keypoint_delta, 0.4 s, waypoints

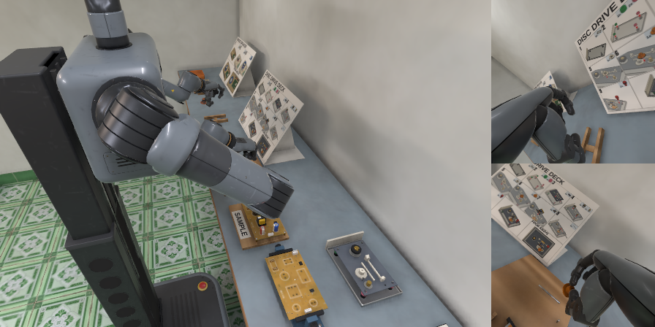R 6 609 837, 14 98 13, 89 -19 42, 0, tips 17 35 107, 25 56 109, 6 45 63, -14 42 56. L -146 564 1274, 11 94 32, -53 33 -78, 20, tips 17 -21 108, 26 -71 109, 6 -44 74, -13 -40 66. Base. Camera 714, 0 60 80, 100 0 0

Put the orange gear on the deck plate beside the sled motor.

R576503370515497514524491512t501506497i500494496m500500501r500500500 L500500500497501496502498503t500500500m500500500r500500500 B500500500
